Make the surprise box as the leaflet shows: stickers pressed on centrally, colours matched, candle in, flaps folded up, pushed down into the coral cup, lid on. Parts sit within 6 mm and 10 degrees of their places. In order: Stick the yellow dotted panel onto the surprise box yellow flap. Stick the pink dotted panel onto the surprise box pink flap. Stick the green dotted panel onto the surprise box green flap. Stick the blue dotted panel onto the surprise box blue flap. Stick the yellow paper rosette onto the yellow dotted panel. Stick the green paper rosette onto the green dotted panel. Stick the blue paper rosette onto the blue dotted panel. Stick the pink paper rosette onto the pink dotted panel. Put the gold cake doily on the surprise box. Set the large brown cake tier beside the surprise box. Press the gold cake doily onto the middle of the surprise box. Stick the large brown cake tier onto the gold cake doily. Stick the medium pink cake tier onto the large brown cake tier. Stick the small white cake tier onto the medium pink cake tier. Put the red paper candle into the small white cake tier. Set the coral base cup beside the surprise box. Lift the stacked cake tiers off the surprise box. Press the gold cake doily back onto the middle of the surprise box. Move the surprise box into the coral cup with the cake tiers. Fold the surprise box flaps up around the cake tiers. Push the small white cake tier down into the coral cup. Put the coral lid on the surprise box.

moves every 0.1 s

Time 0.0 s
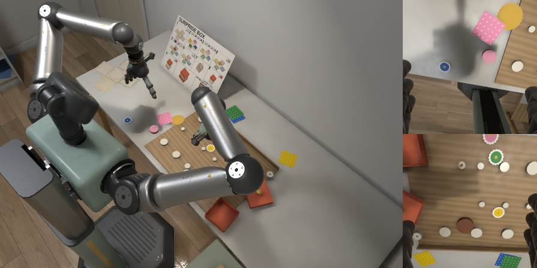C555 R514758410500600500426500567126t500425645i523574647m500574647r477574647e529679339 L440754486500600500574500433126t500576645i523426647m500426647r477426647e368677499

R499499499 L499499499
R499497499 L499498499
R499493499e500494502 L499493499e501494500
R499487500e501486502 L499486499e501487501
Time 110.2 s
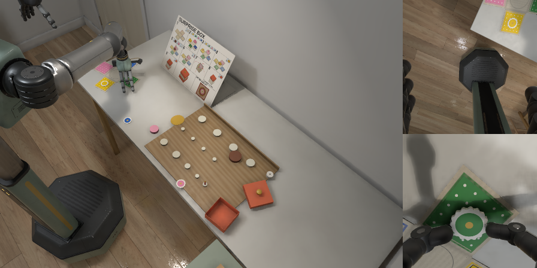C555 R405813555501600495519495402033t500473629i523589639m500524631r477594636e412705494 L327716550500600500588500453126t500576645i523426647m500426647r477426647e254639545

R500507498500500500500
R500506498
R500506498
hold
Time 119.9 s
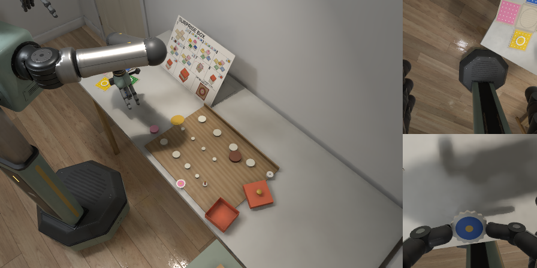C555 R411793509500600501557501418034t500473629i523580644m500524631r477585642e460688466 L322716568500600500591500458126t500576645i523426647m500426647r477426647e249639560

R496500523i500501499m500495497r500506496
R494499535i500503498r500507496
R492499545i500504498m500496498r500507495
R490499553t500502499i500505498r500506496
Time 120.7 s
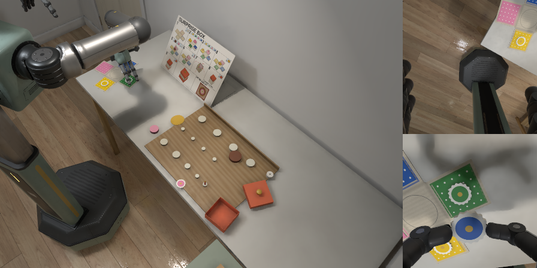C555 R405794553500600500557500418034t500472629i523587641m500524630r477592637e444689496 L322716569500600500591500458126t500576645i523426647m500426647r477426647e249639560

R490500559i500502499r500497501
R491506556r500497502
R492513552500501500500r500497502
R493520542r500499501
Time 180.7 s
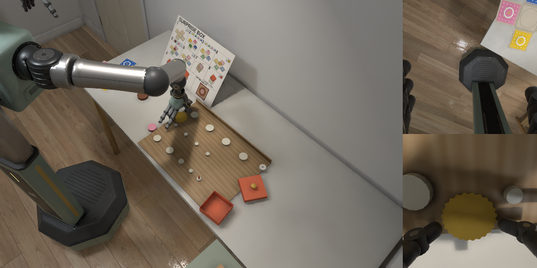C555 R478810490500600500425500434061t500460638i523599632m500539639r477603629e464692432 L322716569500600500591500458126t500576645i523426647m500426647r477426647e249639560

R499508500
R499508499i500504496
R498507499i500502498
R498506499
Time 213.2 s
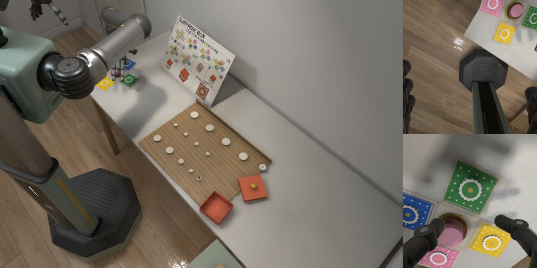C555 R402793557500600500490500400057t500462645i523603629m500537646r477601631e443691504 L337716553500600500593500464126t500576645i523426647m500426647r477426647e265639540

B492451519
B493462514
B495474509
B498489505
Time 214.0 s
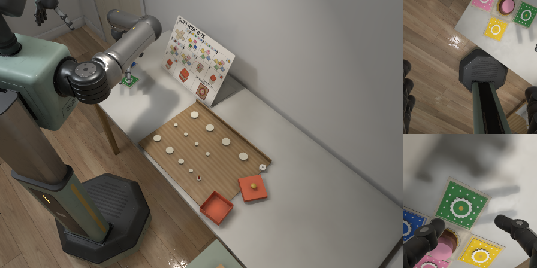C555 R410793551500600499496499400057t500462645i523603629m500537646r477601630e454691501 L345716545501600500595499469126t500576645i523426647m500426647r477426647e275639527

hold
hold
hold
hold
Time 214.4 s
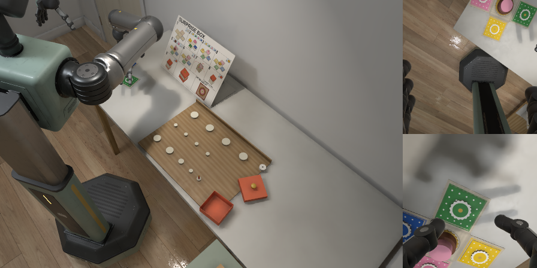C555 R411793551500600499495499400057t500462645i523603629m500537646r477601630e455691500 L346716544500600500595500469126t500576645i523426647m500426647r477426647e275639527

R512499488500501500500t500501500m500499500
R528499476500502500500t500505500m500495500
R542499466501505500500
R549500460500508500500t500505500
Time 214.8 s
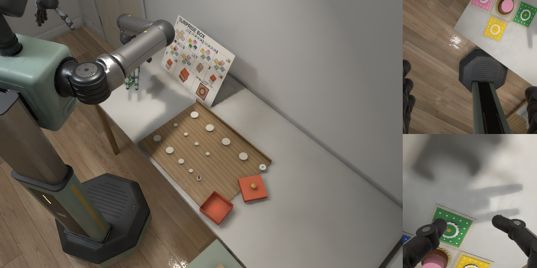C555 R424793540500600500490500401050t500465645i523603629m500533646r477601630e467691493 L346716544500600500595499469126t500576645i523426647m500426647r477426647e275639527

R552500457500513500500t500501500m500499500
R551500456500516500500t500507499i500498502m500490499r500499500
R550500456500517500500t500501500i500500499m500499500r500501499e539497454
R551500456499518500500t500503500i500499500m500496500
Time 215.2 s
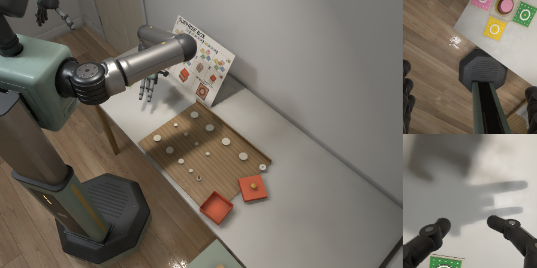C555 R447793521500600500466500406042t500468644i523602630m500528646r477599632e487690473 L346716544500600500595500469126t500576645i523426647m500426647r477426647e275639527

R552499456500519500500t500500501i500500499m500502501
R551500456500519500500r500504496
R551500456499519500500i500502498r500503497
R551500457499518499500r500503497
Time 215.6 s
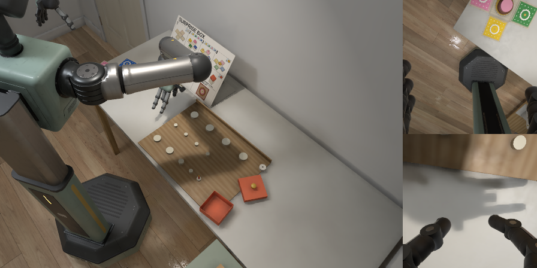C555 R469794502499600500440499420043t500468645i523598633m500530647r477600631e500690447 L346716544500600500595500469126t500576645i523426647m500426647r477426647e275639527

R551499457500518499500
R551499456500519500500i500505495
R550499456500519500500
R550500456500518500500
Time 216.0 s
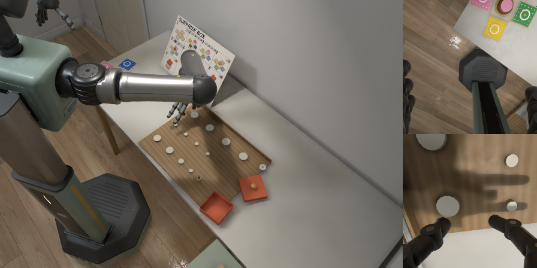C555 R492794482500600500420500440043t500468645i523598633m500530647r477600631e503689421 L346716544500600500595500469126t500576645i523426647m500426647r477426647e275639527

R550500455500518500500
R549499457500518499500
R550499457500519499500
R550499457500519500500
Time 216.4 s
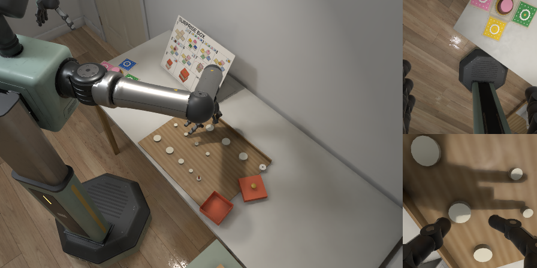C555 R515794463500600500406500465043t500468645i523598633m500530647r477600631e501688401 L347716544500600500595500469126t500576645i523426647m500426647r477426647e275639527

R549499457500518500500
R549499456500518500500e494501483
R550499456500519499500e495503488
R549499457500519499500e498503494
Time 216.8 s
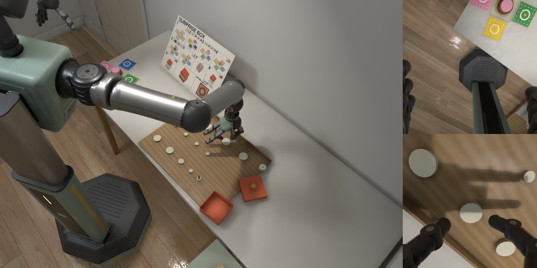C555 R537794444500600500400500492043t500468645i523598633m500530647r477600631e498688392 L347716544500600500595500469126t500576645i523426647m500426647r477426647e275639527

R550499456500519500500
R549500457500518500500
R549501458500515499500
R547504459500511499500
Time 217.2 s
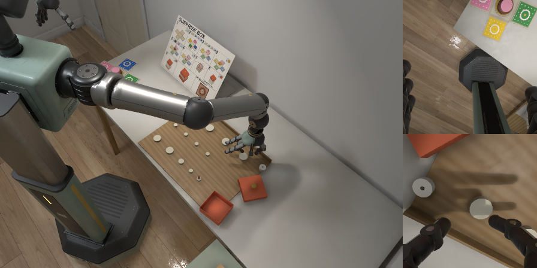C555 R559795425499600501401499517043t500468645i523598633m500530647r477600631e499688396 L347716544500600500595500469126t500576645i523426647m500426647r477426647e275639527

R540510466500507499500
R533515472499505499500
R522516481
R513514488
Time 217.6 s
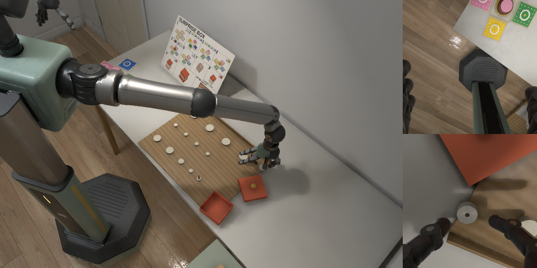C555 R573801415499600500402499522043t500468645i523598633m500530647r477600631e502694411 L347716544500600500595500469126t500576645i523426647m500426647r477426647e275639527

R505508493
R500502497 L498499498
hold
hold
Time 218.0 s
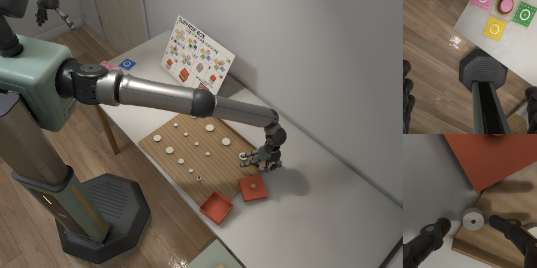C555 R574803413500600500402500522043t500468645i523598633m500530647r477600631e502697414 L346716544500600500595500469126t500576645i523426647m500426647r477426647e275639527

hold
hold
R498498500
R497498500
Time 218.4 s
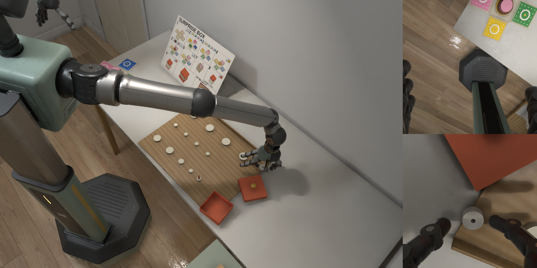C555 R574803414500600500402500522043t500468645i523598633m500530647r477600631e502697413 L347716544500600500595500469126t500576645i523426647m500426647r477426647e275639527

R497498499
hold
hold
hold
R498501502500495500500
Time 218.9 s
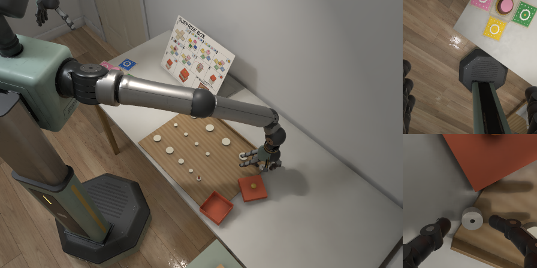C555 R573803414500600500402500522043t500468645i523598633m500530647r477600631e502696413 L347716544500600500595500469126t500576645i523426647m500426647r477426647e275639527

R498504505500491500500
R499507506501491499500
R499508504501492499500
R498507503500493500500
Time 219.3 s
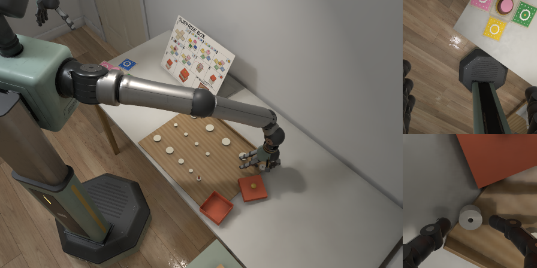C555 R573805416500600500401500511043t500468645i523598633m500530647r477600631e502698414 L347716544500600500595500469126t500576645i523426647m500426647r477426647e275639527

R498506503500495500500
R498506501
R499505499
R499504499
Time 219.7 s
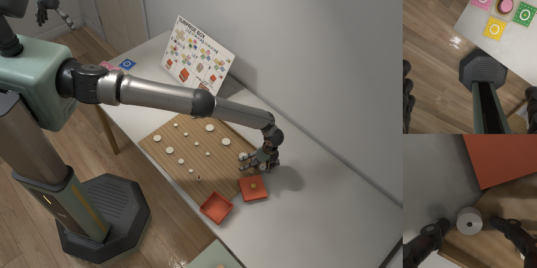C555 R573809417500600500400500505043t500468645i523598633m500530647r477600631e502701416 L347716544500600500595500469126t500576645i523426647m500426647r477426647e275639527

R498503500
R498502500
hold
Rm500502501
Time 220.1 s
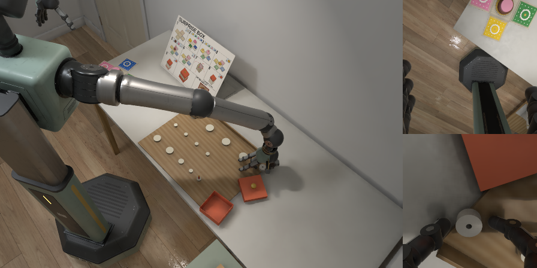C555 R573810417500600500400499505042t500468645i523598633m500529646r477600631e502702417 L346716544500600500595500469126t500576645i523426647m500426647r477426647e275639527

hold
R499501500t500503500m500500501r500502498
R498499500t500506500m500496501
R498496500t500509500m500492501
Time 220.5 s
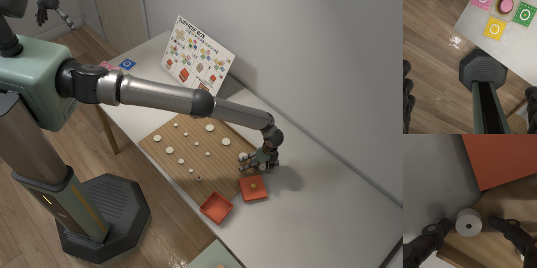C555 R573809417499600500400499505039t500471645i523598633m500528647r477599632e502701417 L347716544500600500595500469126t500576645i523426647m500426647r477426647e275639527

Rt500511499m500489500r500503497
Rt500506500m500495500
Rt500506500m500495500
Rt500502499i500504496m500496499r500503497
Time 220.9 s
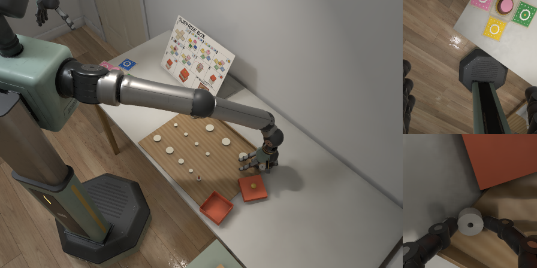C555 R573809417500600500400500505025t500478645i523598633m500521647r477599632e502700416 L347716544500600500595500469126t500576645i523426647m500426647r477426647e275639527

Rt500505498i500502498m500491497r500501499
Rt500505498i500498502m500489496r500497503
Rt500507498i500495504m500488496r500495504
Ri500495504m500489497r500494505
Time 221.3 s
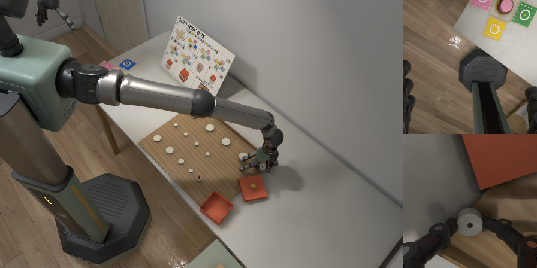C555 R573809417500600500400500505023t500479645i523595636m500520646r477595636e502700416 L347716544500600500595500469126t500576645i523426647m500426647r477426647e275639527

Ri500495504r500494504
Ri500496503m500490497
hold
Ri500498501r500501500
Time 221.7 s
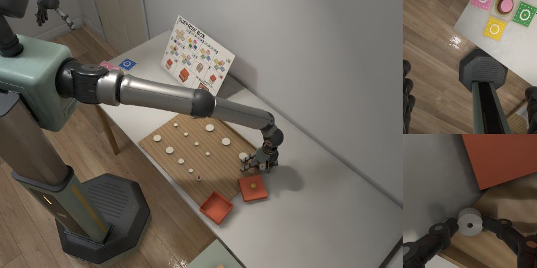C555 R573809417500600500400500505023t500479645i523590639m500520647r477586642e502700416 L347716544500600500595500469126t500576645i523426647m500426647r477426647e275639527

R498496500
R499483500t500505498m500492497r500504497
R496470501t500505499i500499500m500493498r500503498
R483466511500499500500t500504499r500501499
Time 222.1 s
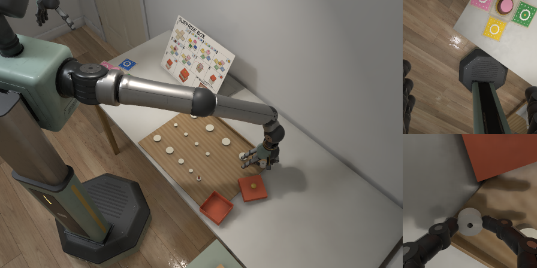C555 R573803417500600500400500505023t500479645i523588640m500520646r477589640e502695413 L347716544500600500595500469126t500576645i523426647m500426647r477426647e275639527

R467467523500496501500m500494498
R456477532500493501500i500499500r500501499
R451490537500490500500r500500499
R449497540500487500500i500501499
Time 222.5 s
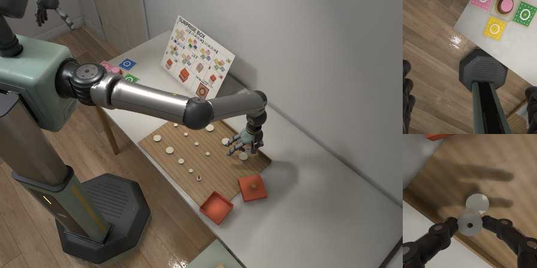C555 R553794433500600501400500493024t500478645i523587640m500520646r477589639e499688396 L346716544500600500595500469126t500576645i523426647m500426647r477426647e275639527

R448498542500485501500t500504499i500502499r500499500
R448499541500484501500i500503499
R449499540500485500500i500502499r500501500
R449498540500484500500
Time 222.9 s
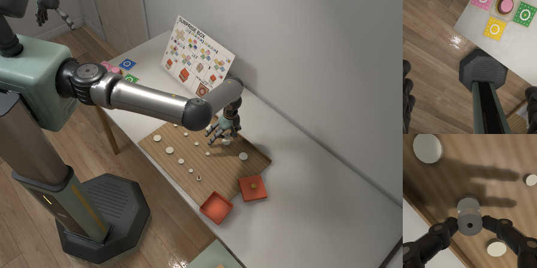C555 R531794451500600500405500470024t500478645i523590639m500520646r477590639e498687394 L347716544500600500595500469126t500576645i523426647m500426647r477426647e275639527

R448499540500484500500m500495499
R448499540500484500500
R448499541500484501500
R448499541500484501500
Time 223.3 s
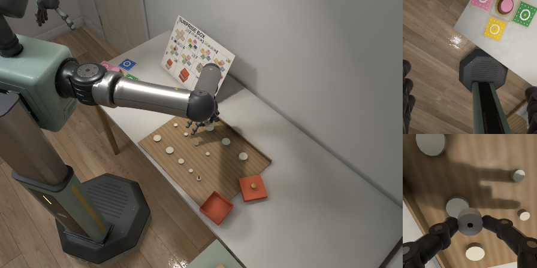C555 R508794469500600500415500448024t500479645i523589639m500520647r477590639e501688403 L347716544500600500595500469126t500576645i523426647m500426647r477426647e275639527

R448499541500484500500
R448499541500484500500
R448498541500484501500e503501551
R448498541501484501500e500498554
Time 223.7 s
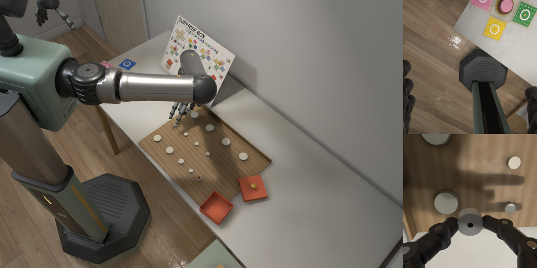C555 R486794488499600500430499428024t500479645i523589639m500520647r477590639e503689422 L347716544500600500595500469126t500576645i523426647m500426647r477426647e275639527

R449498541501484500500
R448499540500484500500t500503499i500501499m500494498r500501499
R448499539500484500500
R447499540500484500500
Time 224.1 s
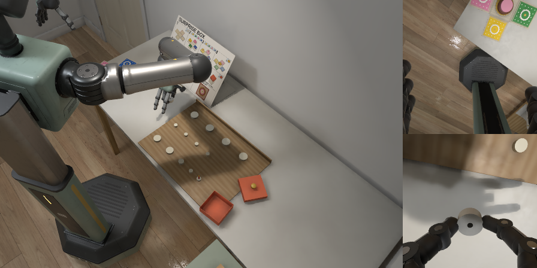C555 R464794506500600500450500413024t500478645i523590638m500520647r477590638e500690447 L347716544500600500595500469126t500576645i523426647m500426647r477426647e275639527

R448498541501484500500e476502560
R449498540501484500500e471499559
R448498540500484500500
R448499539500484500500
